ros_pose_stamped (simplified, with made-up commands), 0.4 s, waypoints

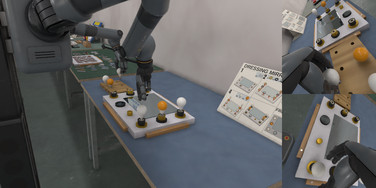R 402 -110 165, -8 -41 -91, 35 84 -41, 67, tips 16 5 124, 27 88 125, 6 88 125, -13 40 67. L 529 501 117, -2 8 -100, -26 96 9, 37, tips 17 -18 123, 26 -72 124, 6 -71 124, -13 -40 60. Base. Camera 19 -869 507, 41 84 -36, 90 -44 1
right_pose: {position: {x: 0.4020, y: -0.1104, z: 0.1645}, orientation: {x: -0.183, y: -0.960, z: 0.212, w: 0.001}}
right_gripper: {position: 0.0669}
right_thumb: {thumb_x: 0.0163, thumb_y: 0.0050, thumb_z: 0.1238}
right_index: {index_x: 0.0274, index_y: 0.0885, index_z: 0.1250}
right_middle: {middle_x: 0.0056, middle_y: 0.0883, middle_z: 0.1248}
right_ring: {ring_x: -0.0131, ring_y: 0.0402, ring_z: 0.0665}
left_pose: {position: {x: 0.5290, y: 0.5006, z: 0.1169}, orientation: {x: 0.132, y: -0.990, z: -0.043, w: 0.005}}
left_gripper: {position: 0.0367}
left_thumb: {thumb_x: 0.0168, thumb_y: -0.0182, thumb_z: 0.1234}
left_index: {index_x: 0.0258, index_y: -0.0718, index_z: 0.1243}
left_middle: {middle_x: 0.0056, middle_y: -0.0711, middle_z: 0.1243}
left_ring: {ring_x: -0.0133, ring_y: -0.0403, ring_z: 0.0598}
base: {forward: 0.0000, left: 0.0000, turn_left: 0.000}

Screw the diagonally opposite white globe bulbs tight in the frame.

right_pose: {position: {x: 0.4021, y: -0.1103, z: 0.1642}, orientation: {x: -0.183, y: -0.960, z: 0.212, w: 0.000}}
right_gripper: {position: 0.0671}
right_thumb: {thumb_x: 0.0164, thumb_y: 0.0049, thumb_z: 0.1239}
right_index: {index_x: 0.0276, index_y: 0.0887, index_z: 0.1250}
right_middle: {middle_x: 0.0056, middle_y: 0.0885, middle_z: 0.1248}
right_ring: {ring_x: -0.0131, ring_y: 0.0402, ring_z: 0.0667}
left_pose: {position: {x: 0.5582, y: 0.4131, z: 0.1334}, orientation: {x: 0.294, y: -0.955, z: -0.036, w: 0.010}}
left_gripper: {position: 0.0218}
left_thumb: {thumb_x: 0.0186, thumb_y: -0.0374, thumb_z: 0.1197}
left_index: {index_x: 0.0248, index_y: -0.0621, index_z: 0.1223}
left_middle: {middle_x: 0.0056, middle_y: -0.0614, middle_z: 0.1213}
left_ring: {ring_x: -0.0132, ring_y: -0.0413, ring_z: 0.0572}
base: {forward: -0.0002, left: 0.0000, turn_left: 0.000}
